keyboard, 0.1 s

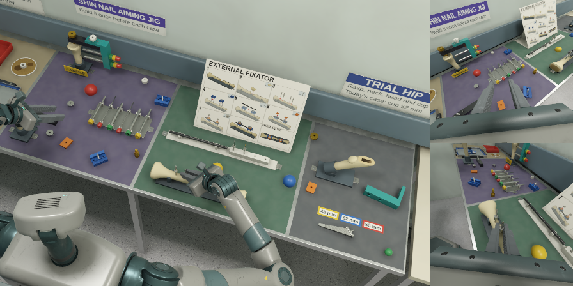R -19 1553 891, -51 66 55, 73 -1 68, 11. L -494 1401 1042, 54 65 54, 70 0 -71, 42. Base. Camera 1635, 5 83 55, 100 -6 0

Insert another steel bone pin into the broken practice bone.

R> r1 z15
